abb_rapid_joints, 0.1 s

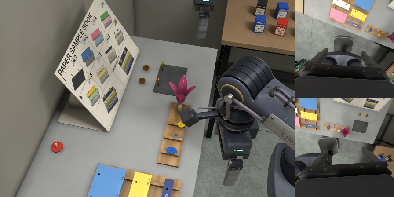R joints -1 6 -21 66 -17 101 -23, 376 -438 433, 0 0 -100, 0 -100 0, 110. L joints -47 25 -2 69 -13 100 45, 375 -8 436, 0 0 -100, 0 -100 0, 110. Torso joints 531. Base. Camera 547 403 1134, -2 -63 -78, -100 4 0
T_ROB_R: MoveAbsJ [-1.4,6.0,-20.7,66.3,-17.1,100.9,-23.3], vmax, fine, tool0;
T_ROB_R: g_MoveTo 110.0;
T_ROB_L: MoveAbsJ [-47.1,24.9,-1.9,69.4,-13.4,100.0,44.5], vmax, fine, tool0;
T_ROB_L: g_MoveTo 110.0;
Set_torso [531.0];
Set_base [0.0,0.0,0.0];

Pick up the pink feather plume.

T_ROB_R: MoveAbsJ [-1.4,6.1,-20.7,66.2,-17.0,100.9,-23.3], vmax, fine, tool0;
T_ROB_L: MoveAbsJ [-46.9,25.0,-2.0,69.3,-13.4,100.0,44.4], vmax, fine, tool0;
Set_base [26.0,1.0,-1.8];
